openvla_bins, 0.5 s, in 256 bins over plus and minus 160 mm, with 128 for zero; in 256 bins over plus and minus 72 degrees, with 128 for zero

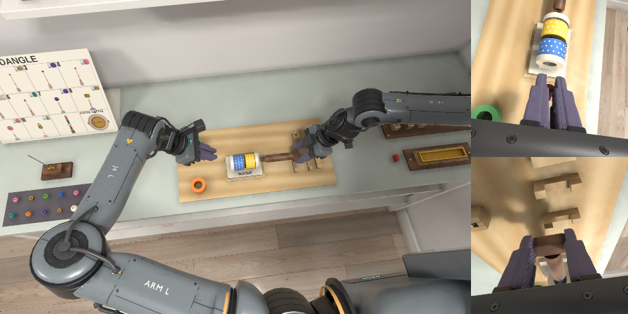R 211 -9 929, -42 39 82, 12 92 -37, 37. L -74 -8 847, 62 22 76, 12 92 -37, 10. Base. Camera 1752, -1 -37 -93

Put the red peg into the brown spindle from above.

107 131 127 128 127 128 74 128 128 128 128 128 128 0 128 128 128
